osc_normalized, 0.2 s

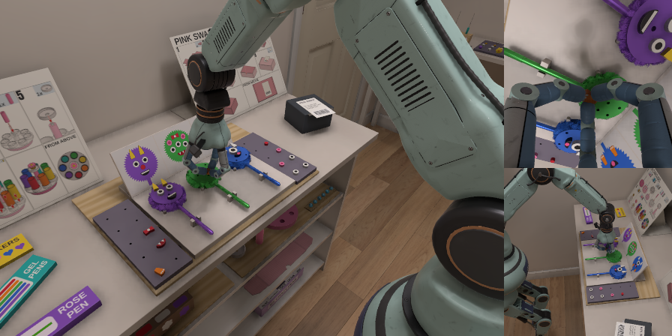R 505 -73 80, 0 7 -100, 99 -13 -1, 10, tips 0 -12 132, 11 6 133, -12 7 132. Base. Camera 60 393 606, 44 -65 -62, -80 -59 4

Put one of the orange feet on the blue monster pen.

[-0.014, -0.293, -0.001, 0.020, -0.018, -0.012, 1.00, 0.000, 0.000, 0.000, -0.007, -0.001, -0.002, 0.008, -0.001, -0.002, 0.000, 0.000, 0.000]
